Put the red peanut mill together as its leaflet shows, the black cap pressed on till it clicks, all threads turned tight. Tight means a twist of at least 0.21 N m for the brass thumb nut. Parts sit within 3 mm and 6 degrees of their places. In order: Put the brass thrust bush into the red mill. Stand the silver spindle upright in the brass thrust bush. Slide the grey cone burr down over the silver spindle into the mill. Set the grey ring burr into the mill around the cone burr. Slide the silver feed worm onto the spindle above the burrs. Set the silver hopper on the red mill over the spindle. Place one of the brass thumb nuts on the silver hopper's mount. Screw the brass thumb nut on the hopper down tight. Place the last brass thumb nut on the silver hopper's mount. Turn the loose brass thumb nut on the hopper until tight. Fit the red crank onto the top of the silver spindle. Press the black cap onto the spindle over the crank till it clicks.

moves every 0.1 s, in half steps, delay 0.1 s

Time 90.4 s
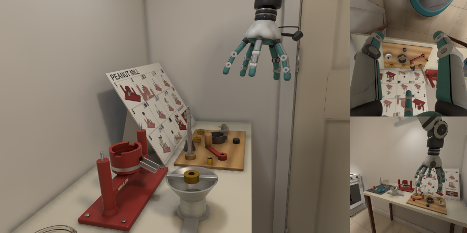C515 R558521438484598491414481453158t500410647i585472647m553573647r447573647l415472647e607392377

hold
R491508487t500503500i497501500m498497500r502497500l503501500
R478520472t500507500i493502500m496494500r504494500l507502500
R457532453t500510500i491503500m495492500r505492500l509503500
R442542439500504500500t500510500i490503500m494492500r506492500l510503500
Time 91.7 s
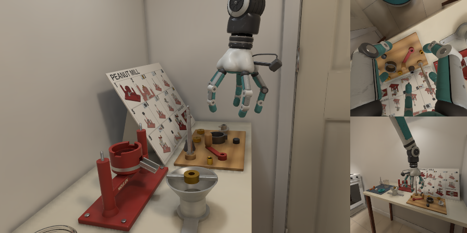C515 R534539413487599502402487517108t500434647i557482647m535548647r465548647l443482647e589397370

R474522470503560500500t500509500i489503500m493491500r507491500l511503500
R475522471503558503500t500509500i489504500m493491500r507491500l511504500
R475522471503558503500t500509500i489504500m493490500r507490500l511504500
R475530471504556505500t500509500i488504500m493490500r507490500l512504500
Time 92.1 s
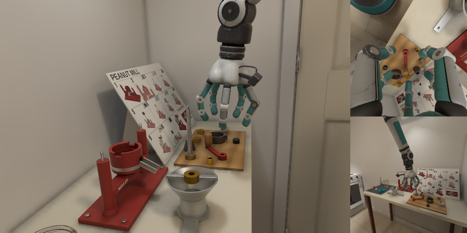C515 R528544407489599508417487554086t500443647i546485647m528539647r472539647l454485647e583399366

R475536471504554505500t500510500i494502500m497495500r503495500l506502500
R478538472502552506500t500511499i494502499m497495499r503495499l506502499
R483534480502542506500t500511499m498497499r502497499
R494528490503528503500t500505500i499500500m499499500r501499500l501500500
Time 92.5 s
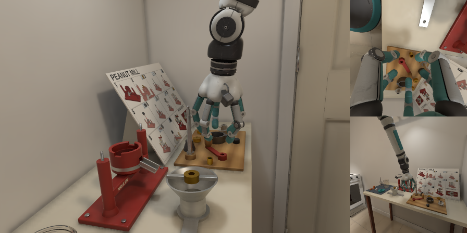C515 R522551401492599515446483583063t500455647i535489647m522530647r478530647l465489647e575405364

R499516496501514502500t500507498i487504496m492489496r508489496l513504496
Rt500501500i499500500m499499500r501499500l501500500
Rt500503501
Rt500506499i494502498m496495498r504495498l506502498
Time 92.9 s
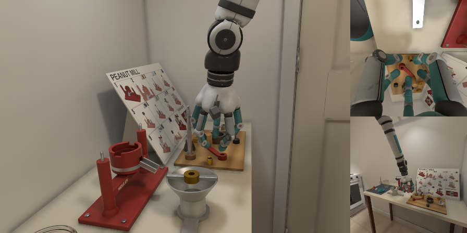C515 R520556399493598518462481591045t500465646i527491645m517523645r483523645l473491645e572408363

Rt500516493i480507490m487483490r513483490l520507490
Rt500501500i502499501m502502501r498502501l498499501
hold
R503498500t500492504
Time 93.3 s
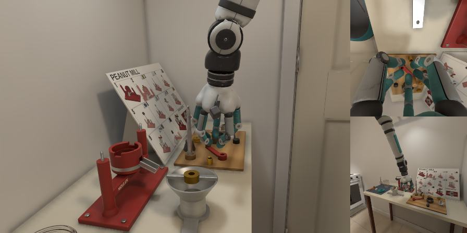C515 R520556399493598518462481591025t500475643i518494641m511515641r489515641l482494641e572408363

Ri506498502l494498502
hold
hold
R503522500r500501500
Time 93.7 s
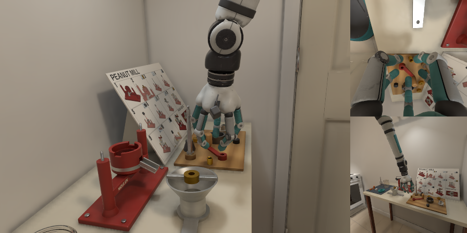C515 R520556399493598518462481591049t500467647i531490647m519526646r481526646l469490646e572408363

R502546499
R502552499
R502544499
R504534499
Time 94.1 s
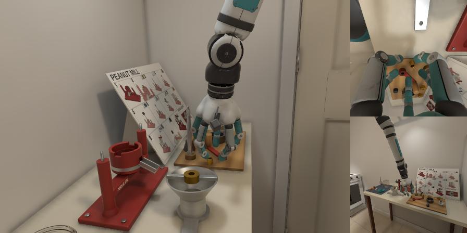C515 R520564399493598518462481591050t500467647i531490647m519526647r481527647l469490647e568413365

R502524499
R500512500
hold
hold
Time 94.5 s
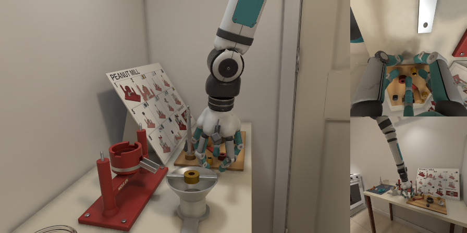C515 R520570399493598518462481591050t500467647i531490647m519526647r481527647l469490647e566418367

hold
Rt500503500i500500501m500500501r500500501l500501501
Rt500516501i500502504m499500504r501500504l500502504
Rt500536496i501503507m500501508r503499507l499504507
Rt500550486i494506507m495495507r504499508l505507507
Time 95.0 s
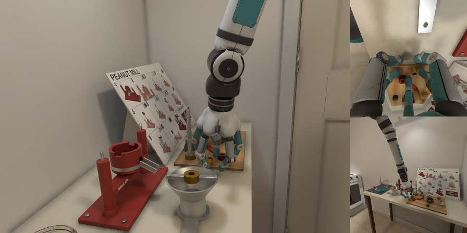C515 R520570399493598518462481591047t500472647i531490648m520527648r480527648l469490648e566418367

Rt500541483m494493504r506495504l506507504
Rr505495501
Rt500509493i496502500m498497500l503503500
Rt500504497i498501500m499499500r503497500l503501500
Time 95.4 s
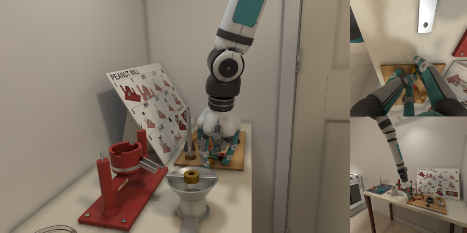C515 R520570399493598518462481591036t500522633i527495655m516523656r485525655l472497655e566418367

Rm498498500
Rr501500500
Rr503498499l501500500
R502494499r503497499
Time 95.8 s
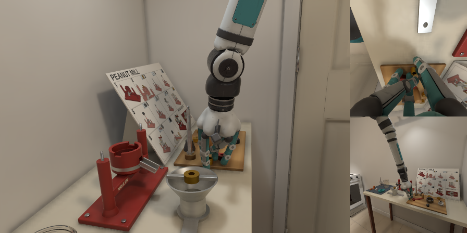C515 R520570399493598518462481591037t500526630i526496655m516522656r486523656l474498655e566418367

R503486500m497499499
R503474500r503498500
R502460499m498501500r504498500
R502462499m497501500
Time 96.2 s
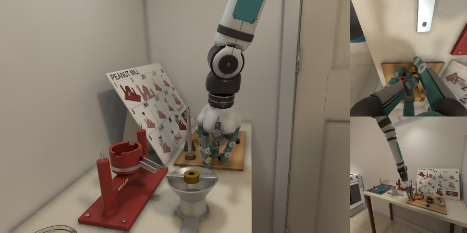C515 R521567399493598518462481591035t500526630i526496655m515520655r486522656l474498655e567415366

Rr506496498
Rm497500499r506496498
Rm497501499
Rm496500499r504500499
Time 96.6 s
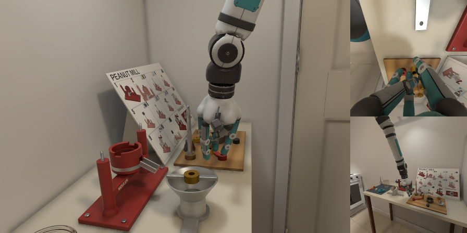C515 R521563399493598518462481591034t500526630i526496655m516522656r488519655l474498655e569412365

Rm494498499r503502500
Rm495498499
Rt500493503i507494501r504501499l494491501
Rt500494502m496499499r505498498
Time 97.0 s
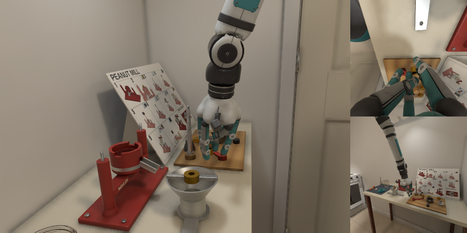C515 R521563399493598518462481591035t500526630i526496655m516523656r487520655l474498655e569412365

Rt500493501i507494500m496500499l493493501
Rt500500494i508496500l492496500
Rt500503489i508497500r504501500l492497500
Rt500506485i508497499l492497500
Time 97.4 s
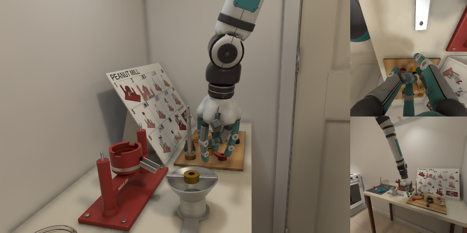C515 R521563399493598518462481591030t500520631i532490656m516523656r488518654l468490656e569412365

Rt500505482i508497499l492497499
Rt500504481i508497499r505499499l492497499
hold
hold
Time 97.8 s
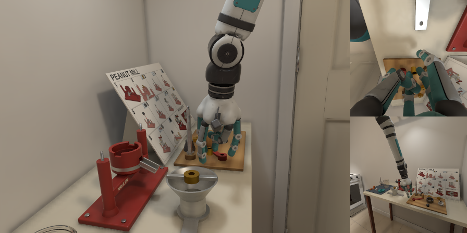C515 R520563399493598518462481591036t500527608i542486655m516524656r488519655l458486656e569412365

R490464495500494500500
R477432488500484500500
R455422476499470498500
R436430463499456498500
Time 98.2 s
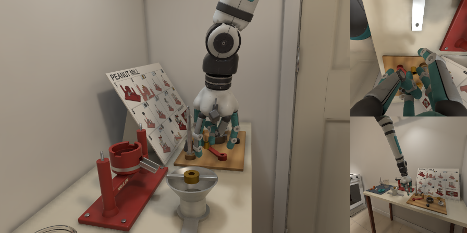C515 R519558399492598517459481589036t500528601i546485655m516524656r488519655l455485655e572408363

R421442458497444500500
R414452456497438500500
R411462455498438501500
R410470454501442502500
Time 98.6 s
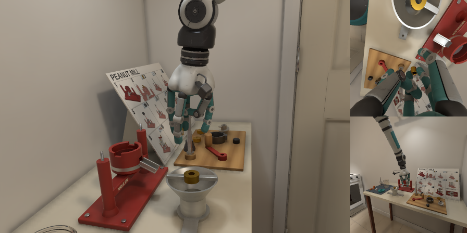C515 R501543389487598511426483565036t500528601i546485655m516524656r488519655l455485655e572405356

R411480453501450502500
R415490454500460503500
R437498467500476503500
R462502480500490503500
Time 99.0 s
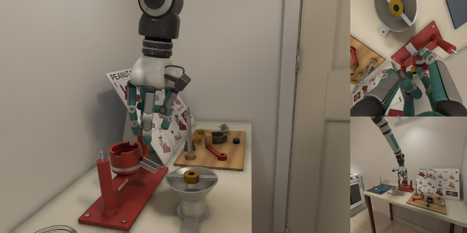C515 R481538378483598506407482532036t500528601i546485655m516524656r488519655l455485655e565410352

R484500490
hold
hold
hold
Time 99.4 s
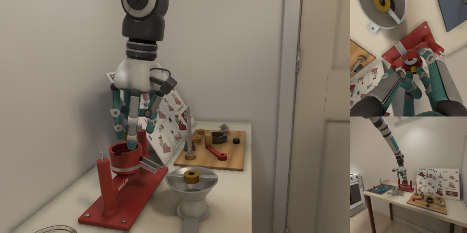C515 R475539375482598505406481528036t500528601i546485655m516524656r488519655l455485655e563413351

R499512508498500504500t500500499i506498498l494498498
R496528514498500507500
R496538511497500505500i506498498l494498498
R500540503i506498498l494498498
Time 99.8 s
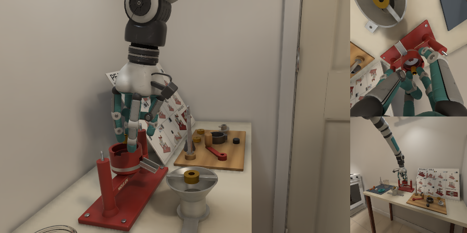C515 R474542377479598504406479528036t500528600i549484654m516524656r488519655l451484654e562414352

R501534502i506498498l494498498
R503528500i505499498l494498498
R503520500
R503514500
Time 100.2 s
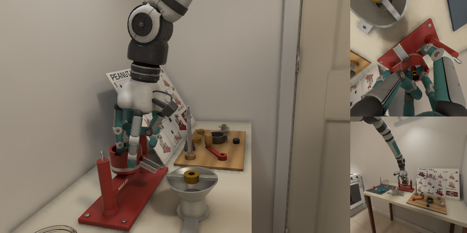C515 R474550378478598503407478528036t500528600i555482651m516524656r488519655l445482652e559419354

R502510499
R502510499
hold
R503500500
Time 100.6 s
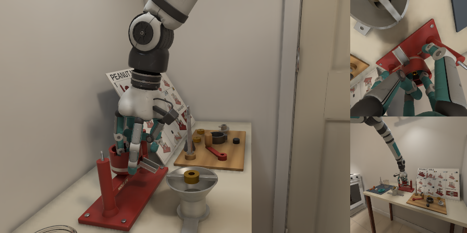C515 R474553378478598503407478528036t500528600i557482651m517524656r488519655l443481651e558421354

Ri496501499l503501499
hold
Ri496501499m506508501r495507501l503501499
Ri496501498m510513502r492511502l503501498
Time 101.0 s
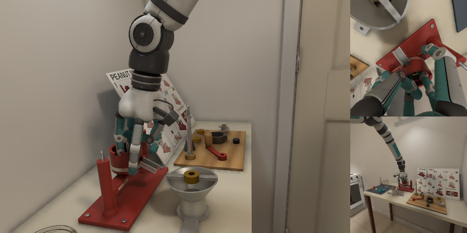C515 R474554378478598503407478528036t500528600i554483650m517524656r489519655l445482650e558421354

Ri496501498m510513502r490513503l503501498
Ri496501498m510513501r487511502l504501498
Ri496501498m512512501r483508502l505502498
Rm511507500r481507502
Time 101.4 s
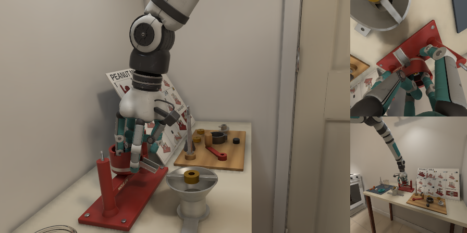C515 R475554377479598503406479528046t500528600i549484648m520531657r487527656l449483648e558421354

Rm510501500l503501499
Rm512499500
Rm513499500r481507501
hold
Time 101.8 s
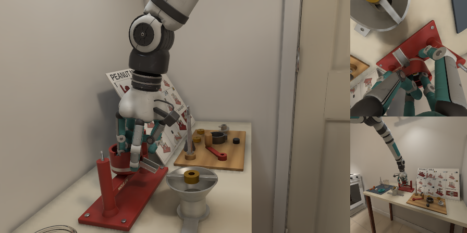C515 R474554377479598503406478528046t500528600i546485646m519528657r485527657l453485647e558421354

hold
hold
R501490504
R501476504m504505501r486510502
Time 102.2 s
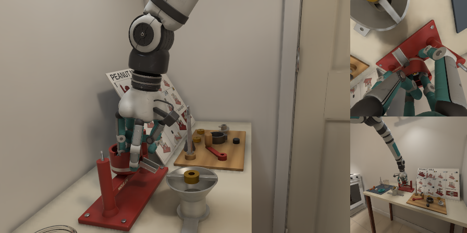C515 R474554377478598503406478528044t500528600i546485646m520527657r486526656l453485647e558421354

R501450504r483508502
R501430504r481507501
R501436504m503506500r481507500
R500454503m503506500r491506500
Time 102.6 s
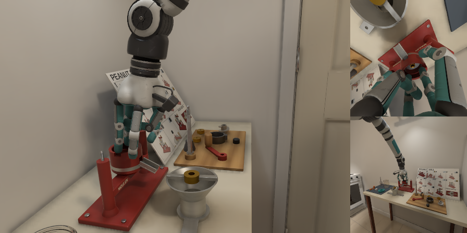C515 R474545377478598503407478528052t500528600i546485646m522529658r475529658l453485647e561416353

R500476500m504505500r500508500
R502490499r502510500
Rr501509500
hold
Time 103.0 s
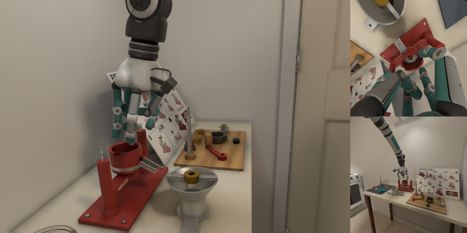C515 R474539378478598503407478528057t500528600i546485646m522530658r471534658l453485647e563413353

Rt500495510i504499501m506509500r495509500l497499501
Rt500470537i514495503m514520499r489517498l486496503
Rt500425551i528491503m524533495r481526494l473491503
Rt500403536i533489499m526536490r479529490l467489499
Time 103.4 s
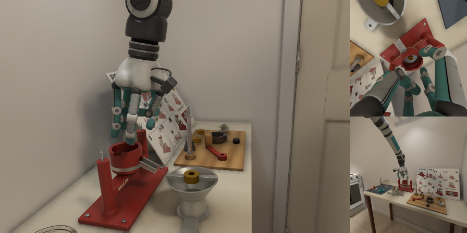C515 R474539378478598503407478528060t500520615i551483648m525534658r469542658l449483648e563413353

Rt500416510i526492497m522530489r483524490l475492497
Rt500451494i514496497
Rt500478494
hold
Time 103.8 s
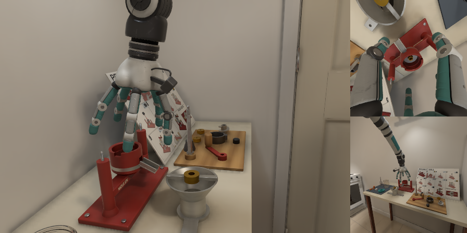C515 R474539377478598503407478528153t500418650i584473647m550569649r450570649l416473648e563413353

hold
R505478506t500502500i499500500m500500499
R512458514499502498500t500509500i496501500m498497500r502497500l503501500
R530446535498506494500t500512500i493502500m496494500r504494500l507502500
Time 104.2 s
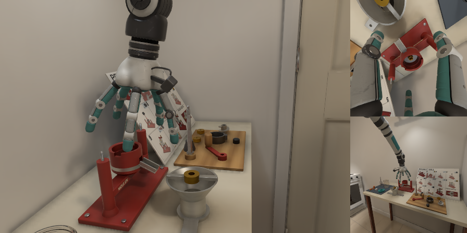C515 R474537378478598503407478528158t500410647i585473647m553573647r448573647l415472647e564412353

R548448559496510490500t500510499i491503499m494492500r506492499l509503499
R560462575497512487500t500508499i491503499m494491499r506492499l509503499
R565480581497514484500i490503499m494491499r506492499l509503499
R567494583496516483500t500504500i490503500m494492500r506492500l509503500
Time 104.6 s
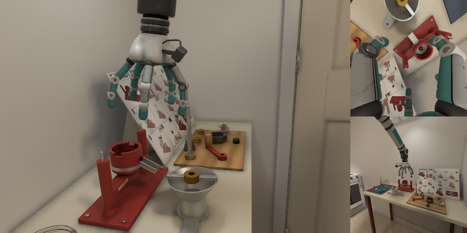C515 R484527389485599502407485535139t500424647i575476647m546564647r454564647l425476647e570406357

R567502583497516484500t500504500i490503500m494492500r506492500l510503500
R565508581498512486500t500506500i490503500m493491500r506491500l511503500
R560510572498510489500t500507500i489503500m493491500r506491500l511504500
R544512554499506493500t500508500i489504500m493491500r507491500l511504500
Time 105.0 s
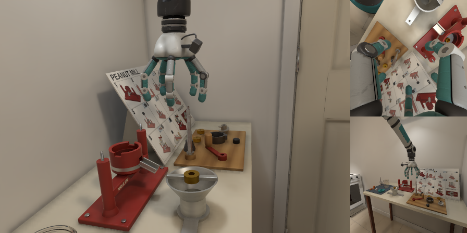C515 R498527408497600500411497545119t500430646i563480646m539553646r461554647l437479647e574407366

R529510533t500508500i489504500m493491500r507491500l511504500
R515504514t500508500i489504500m493490500r507490500l511504500
Rt500508500i489504500m493490500r507490500l511504500
Rt500508500i489504500m493490500r507490500l511503500
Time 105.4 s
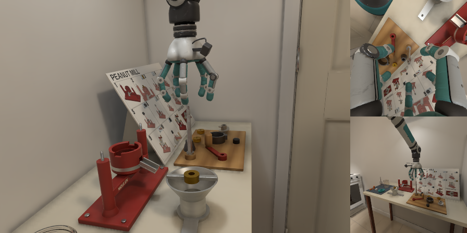C515 R505530416500600500412500547094t500440646i550484646m531542646r469543647l450484647e575409370

Rt500509500i489504500m493491500r507490500l511503500
Rt500510500i489503500m493491500r507490500l512503500
Rt500511500i489503500m493491500r507491500l512504500
Rt500511500i488503500m493490500r507491500l512504500
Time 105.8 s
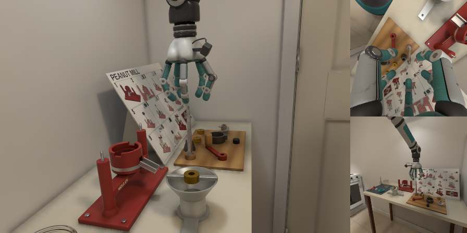C515 R505530416500600500412500547068t500451647i537488647m522531647r477531647l463488647e575409370

Rt500511500i488504500m493490500r507490500l511504500
Rt500511500i495502500m497496500r503495500l505502500
Rt500511500i495502500m497496500r503495500l505502500
Rt500511500
